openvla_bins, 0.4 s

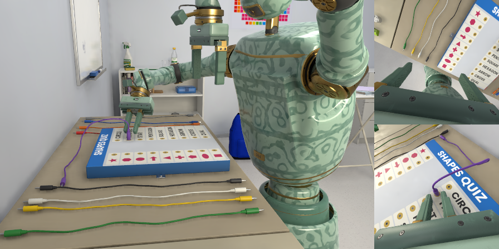R -189 16 1054, -14 86 -48, -98 -6 19, 22. L 49 -116 759, -1 96 26, -40 -24 88, 110. Base. Camera 359, 1 -97 -26

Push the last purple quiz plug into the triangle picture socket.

131 80 131 128 129 127 50 128 128 128 128 128 128 255 128 128 128
